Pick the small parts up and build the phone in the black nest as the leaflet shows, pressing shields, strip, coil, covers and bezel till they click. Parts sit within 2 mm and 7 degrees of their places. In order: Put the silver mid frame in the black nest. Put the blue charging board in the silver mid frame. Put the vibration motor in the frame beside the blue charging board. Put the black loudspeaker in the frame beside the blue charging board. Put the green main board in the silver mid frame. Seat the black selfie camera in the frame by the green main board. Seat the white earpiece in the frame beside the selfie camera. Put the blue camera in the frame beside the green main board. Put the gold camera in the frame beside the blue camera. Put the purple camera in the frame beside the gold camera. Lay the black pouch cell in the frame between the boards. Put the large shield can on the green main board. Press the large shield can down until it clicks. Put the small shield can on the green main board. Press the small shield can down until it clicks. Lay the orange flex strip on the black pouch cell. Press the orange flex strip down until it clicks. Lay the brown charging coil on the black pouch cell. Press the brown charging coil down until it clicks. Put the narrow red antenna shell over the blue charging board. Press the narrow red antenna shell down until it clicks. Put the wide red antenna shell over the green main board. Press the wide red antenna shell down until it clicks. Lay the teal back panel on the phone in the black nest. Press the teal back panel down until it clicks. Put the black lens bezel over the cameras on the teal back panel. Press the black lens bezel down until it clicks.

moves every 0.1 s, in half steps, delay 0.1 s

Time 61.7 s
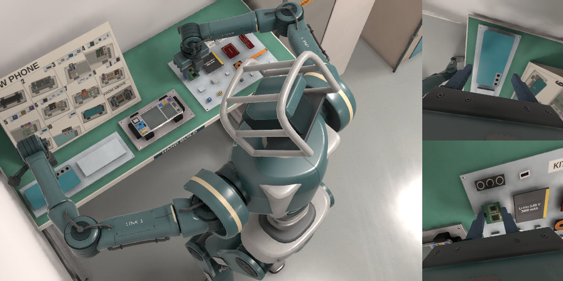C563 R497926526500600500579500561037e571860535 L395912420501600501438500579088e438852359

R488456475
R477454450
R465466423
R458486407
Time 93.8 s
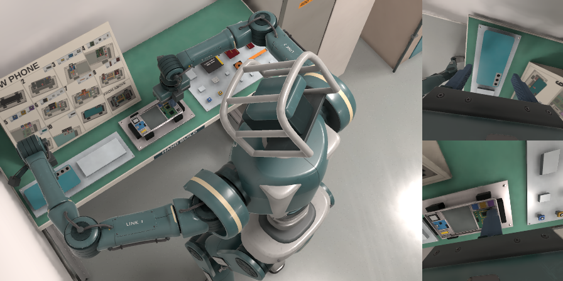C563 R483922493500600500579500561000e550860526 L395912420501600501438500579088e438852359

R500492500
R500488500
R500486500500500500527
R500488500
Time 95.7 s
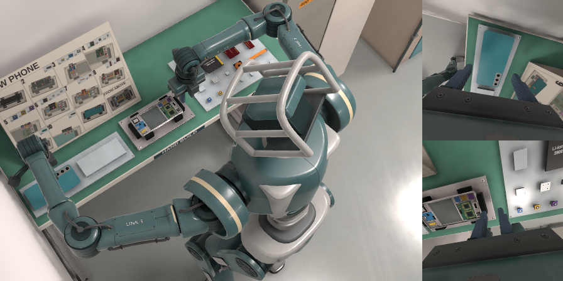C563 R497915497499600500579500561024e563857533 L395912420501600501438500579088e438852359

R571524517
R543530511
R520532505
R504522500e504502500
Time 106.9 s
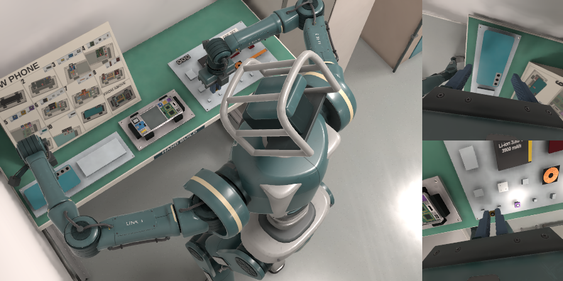C563 R516917506500600500580500560012e585856538 L395912420500600500438500579088e438851359

R406494474
R406498474
R407500476
R409502476502498502500
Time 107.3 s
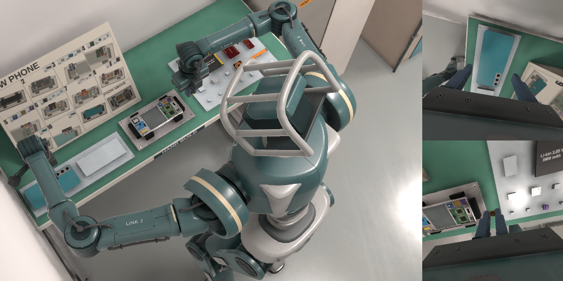C563 R495916501501600499580500560012e565856533 L395912420500600500438500579088e438851359

R419506478
R433510481
R455516489
R474522494
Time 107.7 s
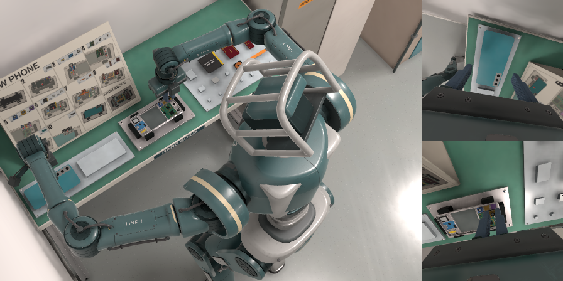C563 R479917496500600500579500561012e549857525 L395912420500600500438500579088e438851359

R490516497
R498508500
hold
hold
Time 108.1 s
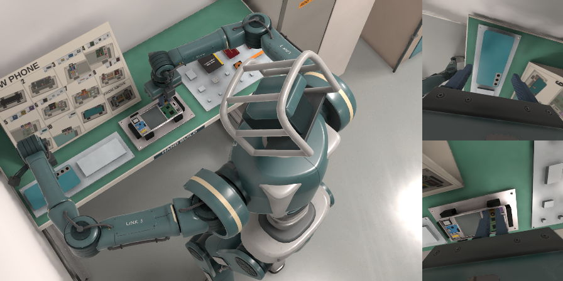C563 R477920495500600500579500561012e546859523 L395912420500600501438500579088e438851359

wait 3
R500502500
hold
R500504500
hold
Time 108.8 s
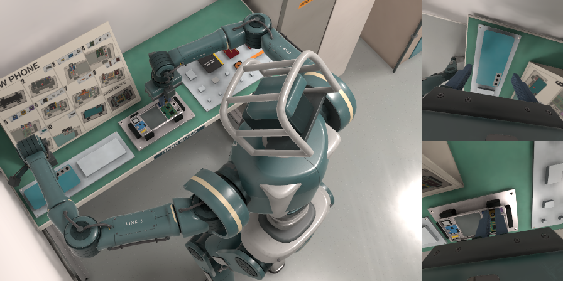C563 R477920496500600500579500561012e546859523 L395912420501600501438500579088e438851359

hold
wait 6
R500500500500500500505
hold
hold
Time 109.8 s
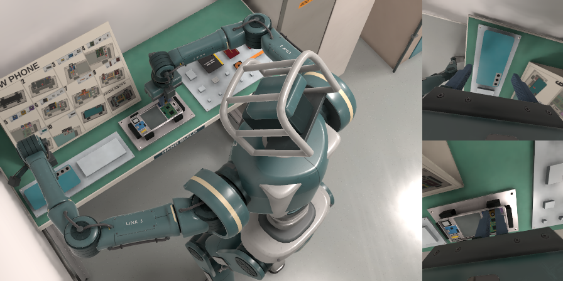C563 R477921496500600500579500561016e546859523 L395912420500600501438500579088e438851359

hold
R500498500500500500514
R500494500
R500490500
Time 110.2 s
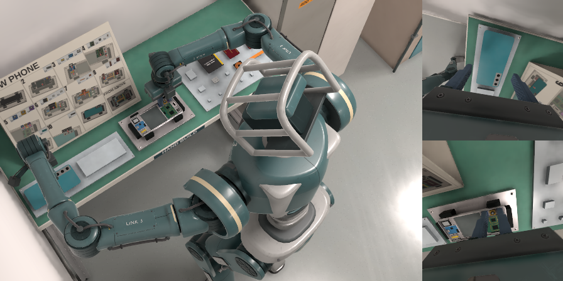C563 R477921496500600500579500561026e546859523 L395912420500600501438500579088e438851359

R500488500
R500490500
hold
hold
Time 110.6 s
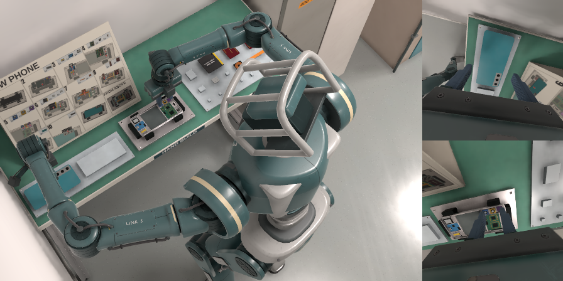C563 R477918495500600500579500561031e546858523 L395912420500600501438500579088e438851359

hold
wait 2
R508492505500500500494
R520484507
R545484517
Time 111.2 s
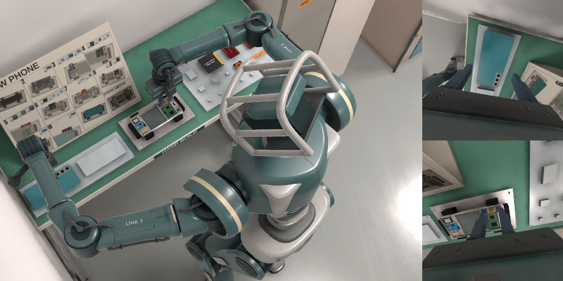C563 R478917496500600500579500561025e547858523 L395912420501600501438500579088e438851359

R572492525
R592496532
R600500535
R604502537
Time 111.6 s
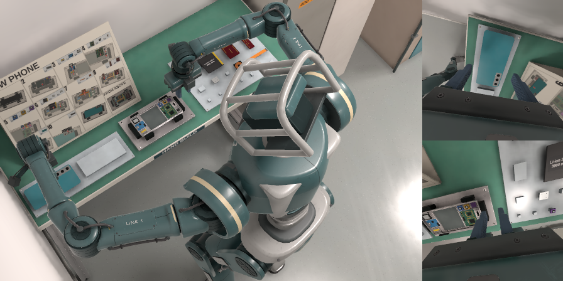C563 R494915502499600501579500561025e560856531 L395912420501600501438500579088e438851359

R604502537498500498500
R604502535
R604504535
R592512530
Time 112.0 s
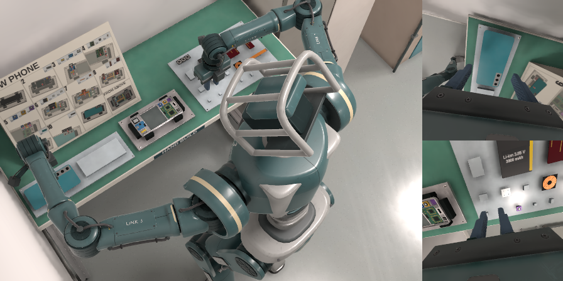C563 R517916510499600500579501561025e583856538 L395912420501600501438500579088e438851359

R574522525
R547530517
R522532507
R506520502
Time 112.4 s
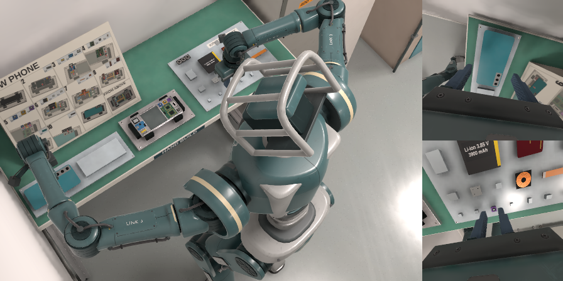C563 R530921515500600500579500561025e601856538 L395912420501600501438500579088e438851359

R502510500
hold
hold
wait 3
R500504502500500500496
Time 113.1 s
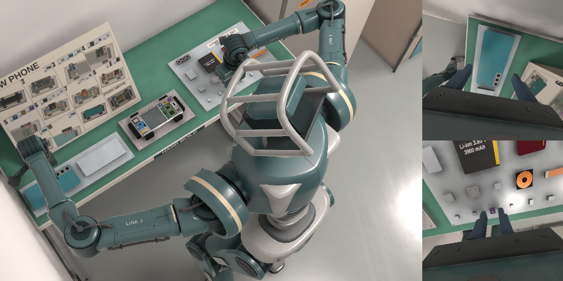C563 R531923515500600500579500561025e601857538 L395912420500600501438500579088e438851359

R500508502500502500500
R500512500
R500510500
R500506500e496498500
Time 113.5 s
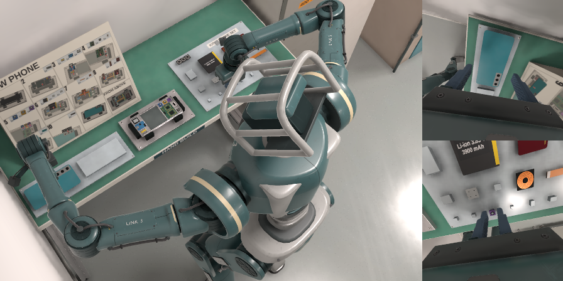C563 R531925515500600500580500560021e601858538 L395912420500600501438500579088e438851359

R500504500e500492502
Re498498500
hold
hold
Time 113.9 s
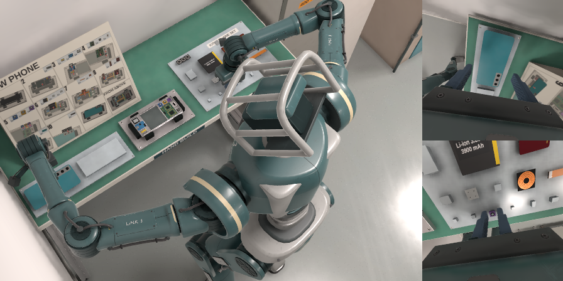C563 R531925515500600500580500560021e601858538 L395912420501600501438500579088e438851359

hold
R500500500500500500488
hold
hold
hold
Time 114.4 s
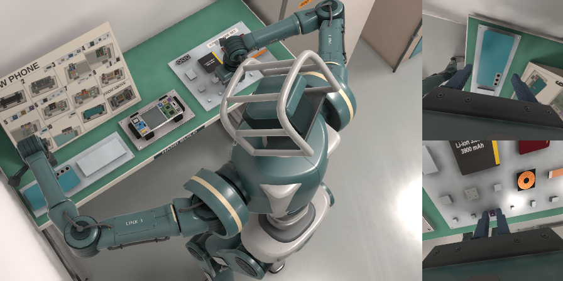C563 R531925515500600500580500560013e601858538 L395912420501600501438500579088e438851359

hold
hold
R500486500
R494470500
R472460492
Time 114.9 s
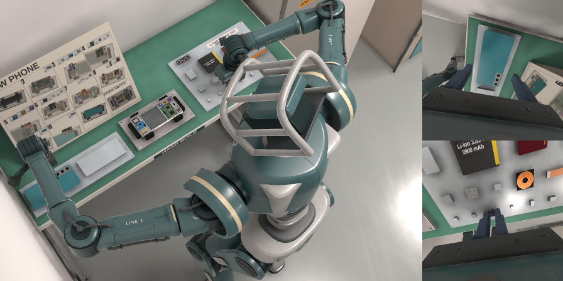C563 R531923515500600500580500560012e601857538 L395912420500600501438500579088e438851359

R447458482
R422472475
R406488468
R400496467
